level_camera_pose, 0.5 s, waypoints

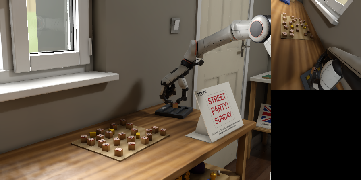R 198 403 1526, 11 99 -2, -99 11 -10, 7, tips 24 46 155, 25 85 157, 9 64 89, -15 60 80, -31 60 73. Base. Camera 1218, 0 21 98, 100 -1 0
R549601632511599498401511490007t500500500i500500500m500500500r500500500l500500500 B500500500

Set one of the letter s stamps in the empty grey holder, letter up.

R567602654512599492409514540000t501513495i502489495l501500500
